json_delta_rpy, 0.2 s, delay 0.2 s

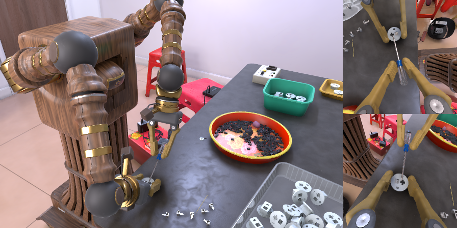R 465 -239 19, -13 81 -58, 99 16 0, 34. L 449 -153 58, 7 -38 -92, -98 -19 0, 14. Camera 792 -654 557, -44 73 -53, 85 53 1

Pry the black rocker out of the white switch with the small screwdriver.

{"right": {"grip": 0.25}, "left": {"position": {"x": 1.1, "y": -6.4, "z": -1.6}, "grip": 0.07}}
